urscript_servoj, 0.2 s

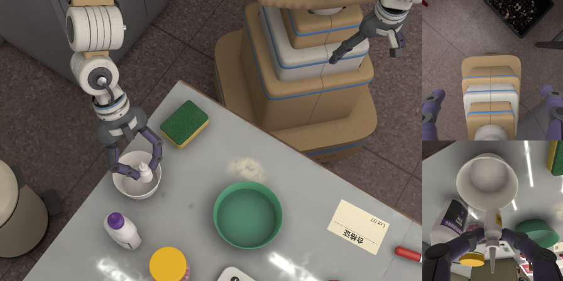R joints -13 111 20 89 -58 24 -2, 456 -531 126, 47 18 -86, -35 94 0, 19, tips 0 -18 145, 0 18 146. L joints 128 -11 -90 97 -78 30 -68, 283 -18 107, 0 0 -100, 0 -100 0, 126, tips 0 75 146, 0 -74 147. Torso joints 316. Camera 805 -480 1089, -37 9 -93, 20 98 1
servoj([-0.2231, 1.9418, 0.3470, 1.5565, -1.0107, 0.4242, -0.0280]) # right
rq_move(217) # right
set_thumb([0.000, -0.018, 0.145]) # right
set_index([0.000, 0.018, 0.146]) # right
servoj([2.2315, -0.2001, -1.5789, 1.7009, -1.3608, 0.5239, -1.1854]) # left
rq_move(0) # left
set_thumb([0.000, 0.075, 0.146]) # left
set_index([0.000, -0.074, 0.147]) # left
set_torso([0.316])

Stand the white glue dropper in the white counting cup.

servoj([-0.1891, 1.9044, 0.3036, 1.5329, -1.0303, 0.4153, -0.0922]) # right
rq_move(248) # right
set_thumb([0.000, -0.005, 0.141]) # right
set_index([0.000, 0.000, 0.139]) # right
